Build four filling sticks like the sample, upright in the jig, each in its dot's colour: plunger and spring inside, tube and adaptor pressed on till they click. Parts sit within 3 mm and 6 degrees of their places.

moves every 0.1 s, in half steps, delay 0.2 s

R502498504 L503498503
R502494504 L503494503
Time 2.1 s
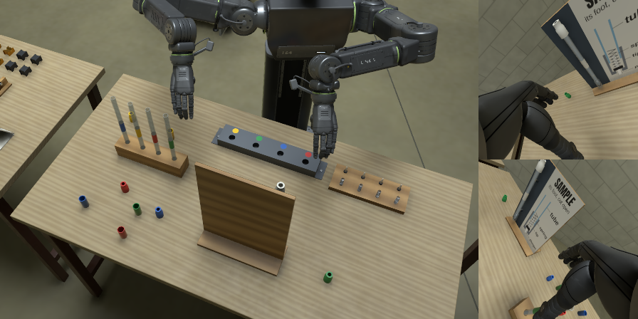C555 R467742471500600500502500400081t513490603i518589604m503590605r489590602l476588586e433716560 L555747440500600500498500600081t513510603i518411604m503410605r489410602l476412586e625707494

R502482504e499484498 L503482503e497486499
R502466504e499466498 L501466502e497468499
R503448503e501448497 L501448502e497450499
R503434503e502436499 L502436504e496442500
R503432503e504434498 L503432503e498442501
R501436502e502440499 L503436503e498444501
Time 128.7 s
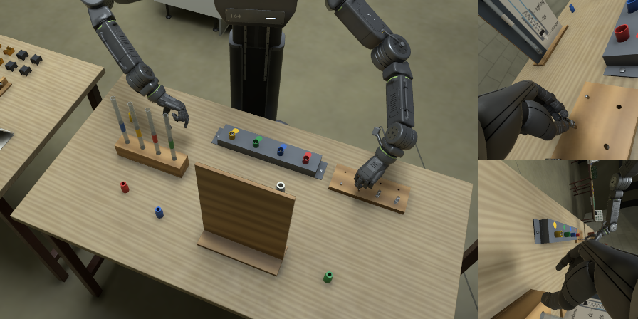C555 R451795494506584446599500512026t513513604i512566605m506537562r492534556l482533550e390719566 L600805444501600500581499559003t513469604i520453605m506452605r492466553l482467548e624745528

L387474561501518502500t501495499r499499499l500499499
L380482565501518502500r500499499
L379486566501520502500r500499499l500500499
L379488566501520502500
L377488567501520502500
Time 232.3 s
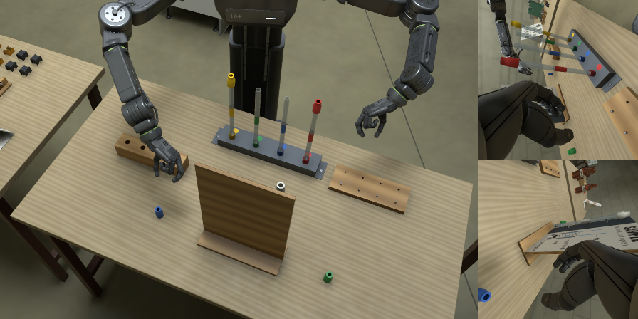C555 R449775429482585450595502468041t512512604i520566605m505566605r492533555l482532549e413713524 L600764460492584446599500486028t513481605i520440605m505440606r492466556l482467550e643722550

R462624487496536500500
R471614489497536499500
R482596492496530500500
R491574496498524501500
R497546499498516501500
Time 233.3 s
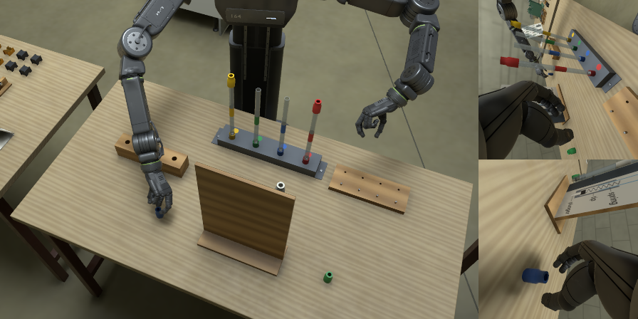C555 R438808425466584457578501438041t512512604i520566605m505566605r492533555l482532549e424728518 L600765460492584446599500486028t513481605i520440605m505440606r492466556l482467550e643722550

hold
hold
R503498505
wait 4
R501516502t500505500i500495500m500495500
R503536501
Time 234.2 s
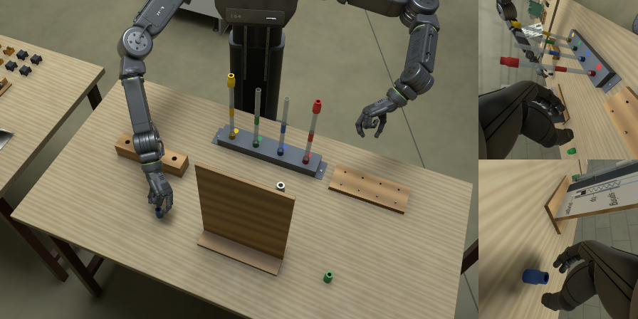C555 R439808425466584457578501438041t512512604i520566605m505566605r492533555l482532549e425728517 L600765460492584446599500486028t513481605i520440605m505440606r492466556l482467550e643722550

R503552501t500505500
R502552503t500504500i500496500m500496500
R499538505t500504500i500496500m500496500
R499520505t500504500i500496500m501496500
Rt500504500i500496500m501496500
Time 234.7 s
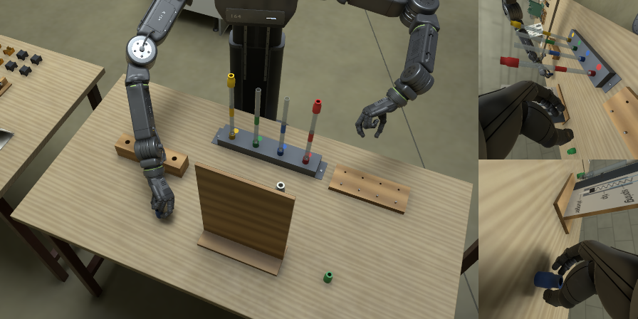C555 R439815424466584458579501438031t512518604i520561605m505561605r492533555l482532549e428737518 L600765460492584446599500486028t513481605i520440605m505440606r492466556l482467550e643722550

Rt500504500i500496500m500496500
Rt500504500i500496500m500495500
Rt500504500i500496500m500495500
Rt500499500m500501500
R500496504t501505499i500499500m500499499
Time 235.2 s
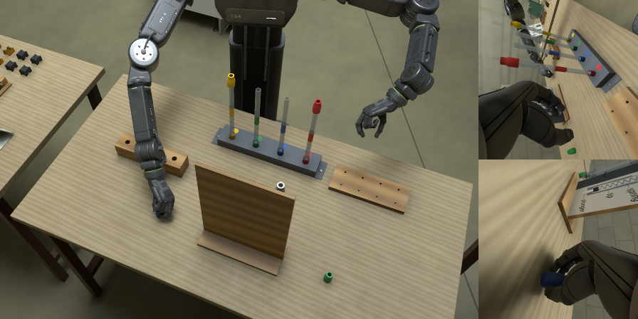C555 R439818425466584457578501438020t512522605i520555605m505554605r492533555l482532549e429740519 L600765460492584446599500486028t513481605i520440605m505440606r492466556l482467550e643722550

R500480504497494499500t501510497i500498499m499497498r500500498l500501498
R505458504496486498500l501500498
R517428502495474496500t501507498i500497499m500496499r500500497l501500498
R533408501494466494500i499496499l501500498
R556394500494460494500t500507499i499495499m500495499r500500498
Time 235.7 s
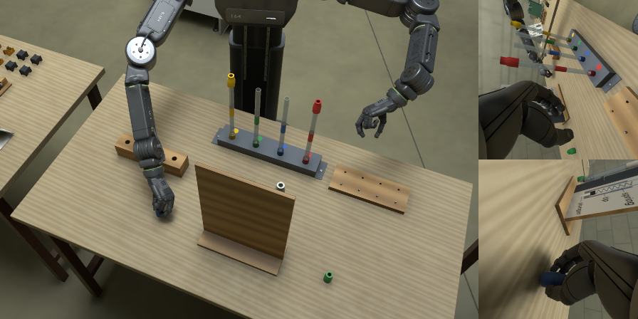C555 R440814425468583455581500441018t513524604i520555605m505554605r492533554l482533548e427739520 L600765460492584446599500486028t513481605i520440605m505440606r492466556l482467550e643722550

R573390502494458494500t500509498r500500498l500500498
R587390510493458492500m500495498r500500498l500500498
R594396522493458492500r500500498
R598402538493456492500r500500498l500501498
R599410551493456492500r500501498
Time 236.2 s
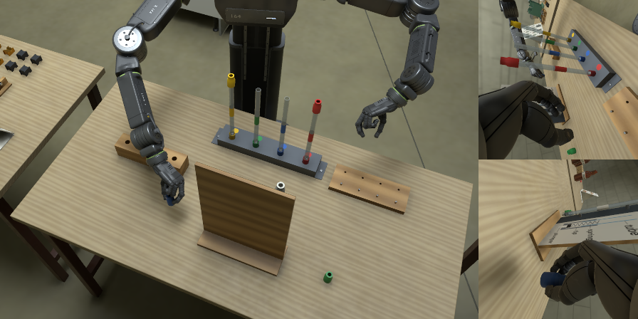C555 R453794424485582445594494465018t512524605i520554605m505554605r492533550l482533545e420731522 L600765460492584446599500486028t513481605i520440605m505440606r492466556l482467550e643722550

R600416564493456492500
R600422572493456492500
R598426577493456492500
R596430581493458492500r500501499l500501499
R595430584493458492500
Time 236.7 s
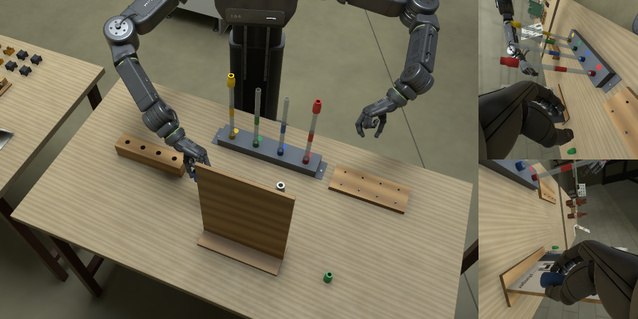C555 R471778433504580440599490492018t512524605i520554605m506554605r492534548l482534543e415725524 L600765460492584446599500486028t513481605i520440605m505440606r492466556l482467550e643722550

R594432586494456494500
R596432585494456494500
R598432584496456493500
R598430582495456491500r500501499
R597428580495456491500
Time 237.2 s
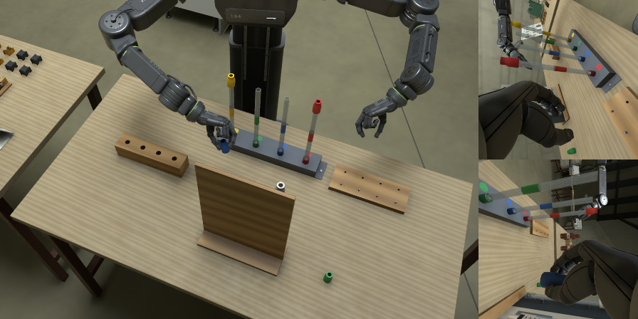C555 R494762451527576440596486525018t512524605i520554605m506554605r492535547l482535543e412721526 L600765460492584446599500486028t513481605i520440605m505440606r492466556l482467550e643722550

R597426575493456492500
R598424573493456492500
R599422567493456492500
R600422564493456492500
R597432559494458494500
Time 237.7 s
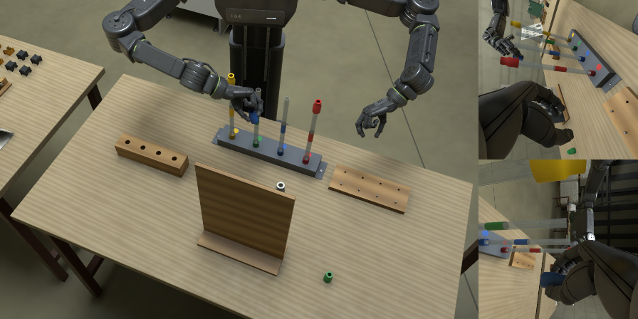C555 R514747467547572448583483553018t512524605i520554605m506554605r492536547l482535542e416719521 L600765460492584446599500486028t513481605i520440605m505440606r492466556l482467550e643722550

R588446553494458494500
R569476543494464494500
R548502530496470493500
R524512518
hold
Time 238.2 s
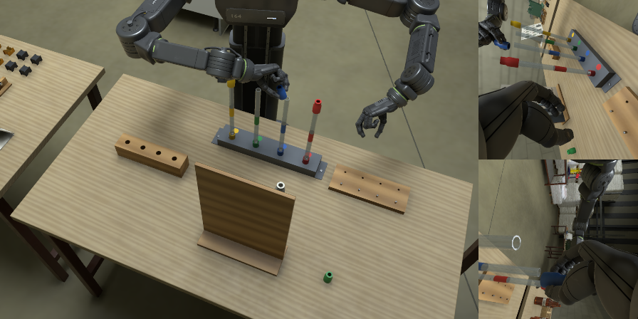C555 R533737477563568461564483575018t512524605i520554605m506554605r492536547l482535542e428717513 L600765460492584446599500486028t513481605i520440605m505440606r492466556l482467550e643722550

R501504506
hold
hold
hold
hold
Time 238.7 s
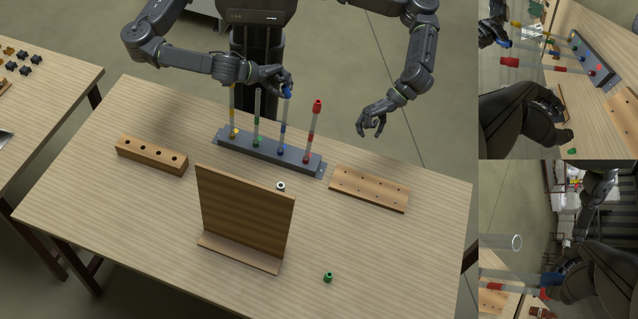C555 R536738479566566465560483578018t512524605i520554605m506554605r492536547l482535542e431720512 L600765460492584446599500486028t513481605i520440605m505440606r492466556l482467550e643722550

hold
R494500501
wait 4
R497500502
R495504503
R495508503
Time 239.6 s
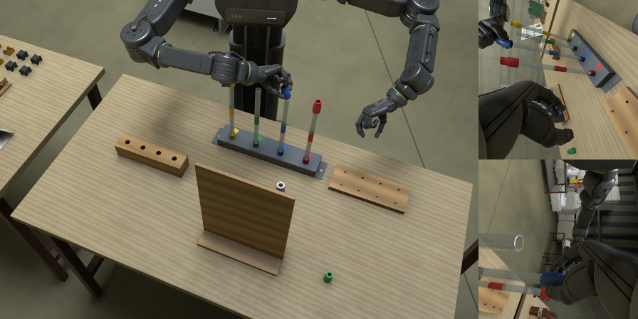C555 R535738479566566464560483578018t512524605i520554605m506554605r492536547l482535542e431720512 L600765460492584446599500486028t513481605i520440605m505440606r492466556l482467550e643722550

R498510504
R499510503
R504506502
R506502503
R508500502
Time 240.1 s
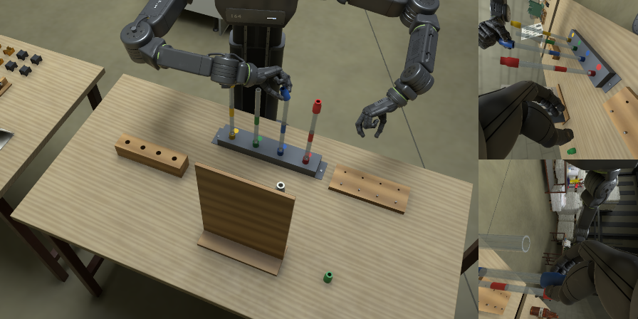C555 R535740479566566464560483578018t512524605i520554605m506554605r492536547l482535542e431721512 L600765460492584446599500486028t513481605i520440605m505440606r492466556l482467550e643722550

R508498502500498507500
R508498502501500518500
R508498502501500530500
R508498502502500536500
R505500501502500538500
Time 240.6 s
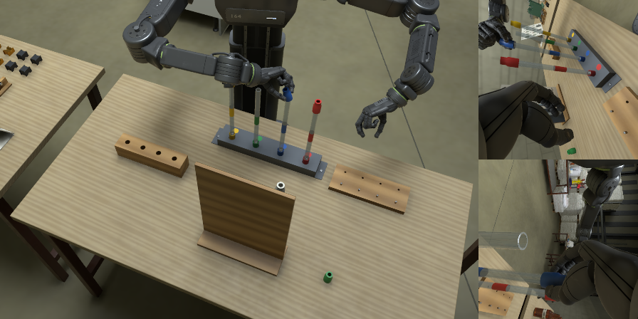C555 R537741479563570465560485579018t512524605i520554605m506554605r492536547l482535542e433719511 L600765460492584446599500486028t513481605i520440605m505440606r492466556l482467550e643722550

R504500502503500537500
R501502502502500531500
R499504503
R497506502
R497498502499500498500
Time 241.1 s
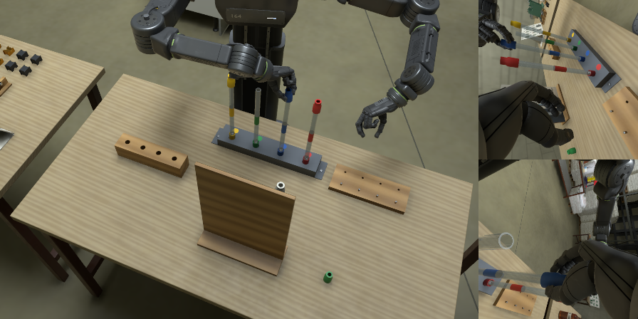C555 R538742478544584467562499579018t512524604i520554605m506554605r492536547l482535542e440708508 L600765460492584446599500486028t513481605i520440605m505440606r492466556l482467550e643722550

R498496501499500498500
R499496503
hold
hold
hold
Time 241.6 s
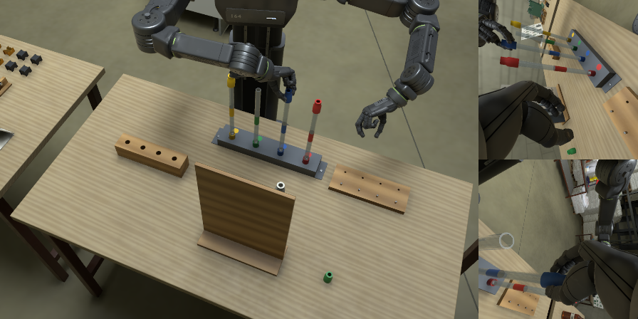C555 R538742478543584466562500579018t512524604i520554605m506554605r492536547l482535542e441707507 L600765460492584446599500486028t513481605i520440605m505440606r492466556l482467550e643722550

R498498504502500503500t502513496i499494498m499494498r499500500
R498500504502500508500t503520494i499491497m499491497l500500501
R498502504504500511500t503521493i499490497
R498506504t502521493m500490496
R498510504i498490497
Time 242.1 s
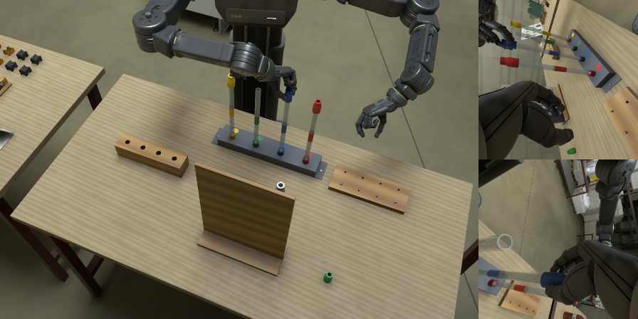C555 R538742479541585467562501579016t513525604i520553605m505554605r491536547l482535543e442706507 L600765460492584446599500486028t513481605i520440605m505440606r492466556l482467550e643722550

R497514502
R497516502
R498518501
R499520503
R498520501
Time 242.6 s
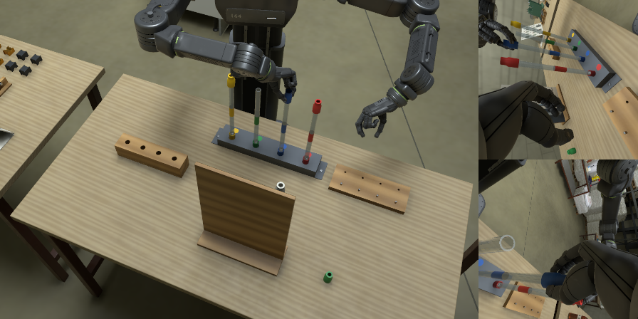C555 R537743479538587468562502579016t511525604i519553605m505554605r491536547l481535543e443705507 L600764460492584446599500486028t513481605i520440605m505440606r492466556l482467550e643722550

R498516501
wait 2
Rt503511497i500495498m500495498
R500508500t501500500i500500501m500499500
Rt500499500i500501500m500501500
Rt500499500i500502500m500502500
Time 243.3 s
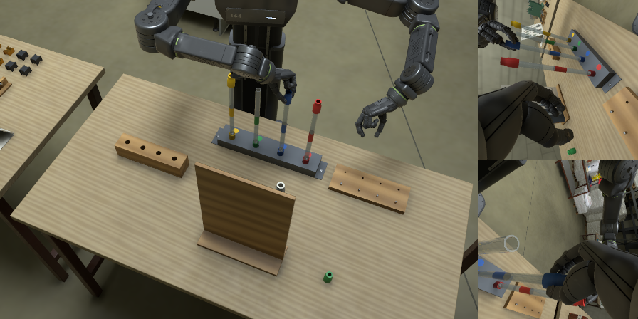C555 R537745479538587468562502579016t511524604i519552605m505553605r491536547l481535543e443706507 L600764461492584446599500486028t513481605i520440605m505440606r492466556l482467550e643722550

Rt500499500i500503500m500502500
R498494504t500498500i500504500m500503500
R496476505t501493499i500508500m500508500r500500502l500500501
R496454505498502501500t502494500r500499503l501498503
R485434506498512501500m500505500r500498506l501498504
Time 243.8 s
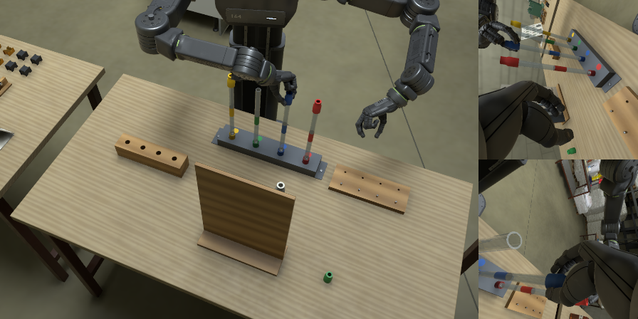C555 R538746478538587468562502579022t511521605i519555605m505556605r491536547l481535543e443707507 L600765460492584446599500486028t513481605i520440605m505440606r492466556l482467550e643722550

R467424510498524501500i500502500l500499502
R431430517499536498500r500500503l500500501
R396444524499542498500r500500502l500500501
R371466529499546498500
R360482530499546498500r500500502l501500501
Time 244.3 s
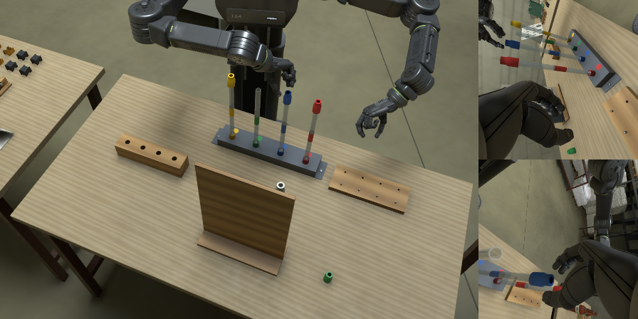C555 R533734479534587463570503572035t512515605i519562605m505563605r491534553l482533547e437699510 L600765460492584446599500486028t513481605i520440605m505440606r492466556l482467550e643722550

R358496530499546498500l501500501
R358506530500546500500l501500501
R359516531500548500500l500500501
R359522531498548501500l500500502
R359528531498548501500
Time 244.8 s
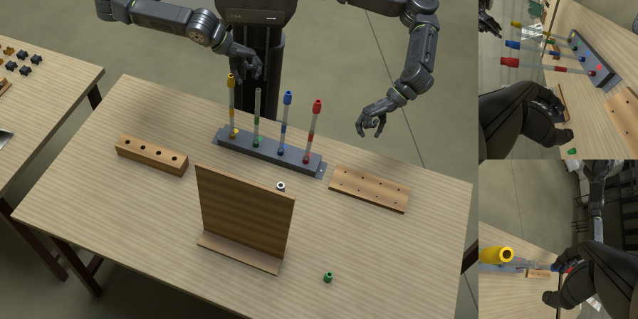C555 R506730484521586453589502545035t512515605i519563605m505563605r491534555l482533548e412695527 L600764460492584446599500486028t513481605i520440605m505440606r492466556l482467550e643722550

R358534530498548501500
R359540529500548500500
R361544528500548500500
R364550528500548500500
R365554527498548501500
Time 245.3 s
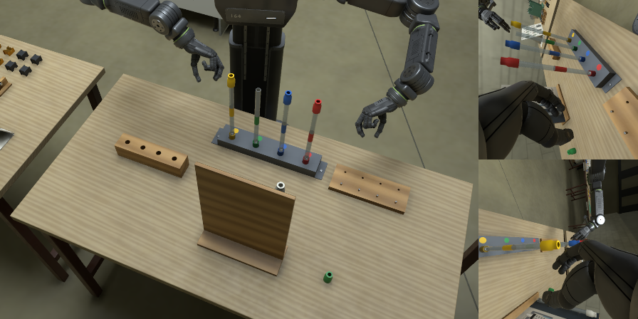C555 R477735490505585447599502513035t512515605i519563605m505563605r491534555l482533550e394701553 L600764460492584446599500486028t513481605i520440605m505440606r492466556l482467550e643722550

R367560526498548501500
R370564527498548501500
R372568526500548500500
R375572524501548502500e510530601
R381572523499548503500e514530587
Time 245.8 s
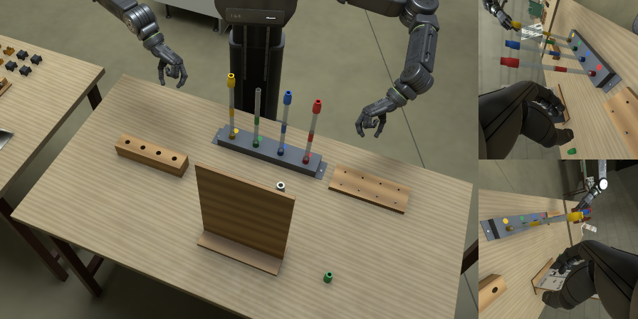C555 R449746495488584447598501479035t512515605i519563605m505563605r491534555l482533550e388710581 L600764460492584446599500486028t513481605i520440605m505440606r492466556l482467550e643722550

R392568521498546501500e514524573
R412556519498540501500
R433544516500532500500
R458526511501522502500
hold
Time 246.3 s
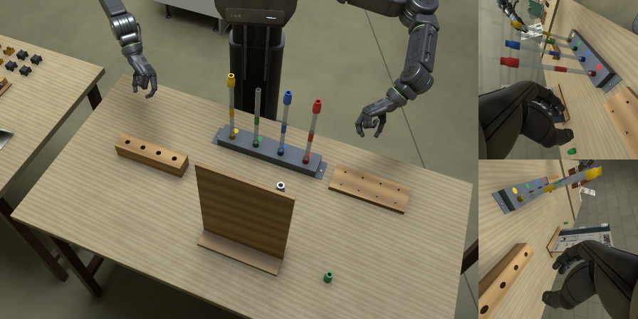C555 R425760499472584453586500449035t512515605i519563605m505563605r491534555l482533550e390715598 L599764460492584446599500486028t513481605i520440605m505440606r492466556l482467550e643722550

hold
hold
R499500503
hold
hold
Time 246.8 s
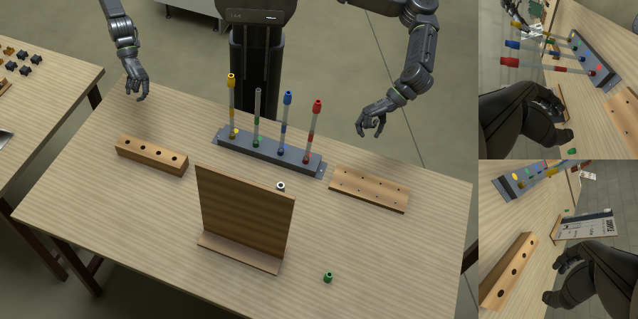C555 R420764500467584457581501441035t512515605i519563605m505563605r491534555l482533550e391716601 L600764460492584446599500486028t513481605i520440605m505440606r492466556l482467550e643722550

R501500502
R503500501
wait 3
B500501499
B503507494
B509518484
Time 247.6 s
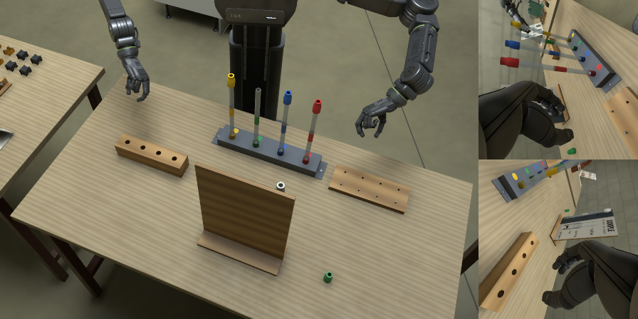C555 R420764500467584457581501441035t512515605i519563605m505563605r491534555l482533550e391716601 L600764460492584446599500486028t513481605i520440605m505440606r492466556l482467550e643722550

B516531471
B522542461
B527550453
B530554449
B530555448
